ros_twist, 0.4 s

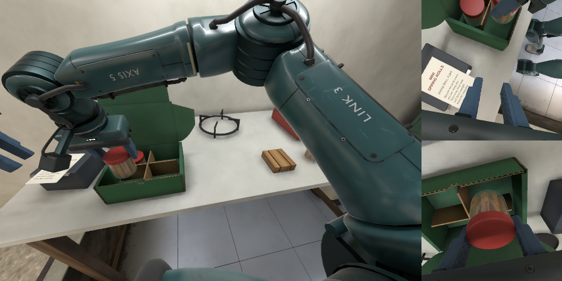R 448 103 130, 34 -5 -94, 14 99 -1, 58. L 439 272 178, -1 -38 -92, -100 0 1, 28. Base. Head -19 36. Camera 112 -29 374, 77 -27 -58, -33 -94 0

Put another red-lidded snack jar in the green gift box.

right_twist: {linear: {x: 0.007, y: 0.001, z: -0.123}, angular: {x: 0.00, y: 0.00, z: -0.01}}
right_gripper: {position: 0.049}
left_twist: {linear: {x: 0.000, y: 0.000, z: 0.000}, angular: {x: 0.00, y: 0.00, z: 0.00}}
left_gripper: {position: 0.028}
cmd_vel: {linear: {x: 0.000, y: 0.000}, angular: {z: 0.000}}
head: {pan: 0.00, tilt: 0.00}
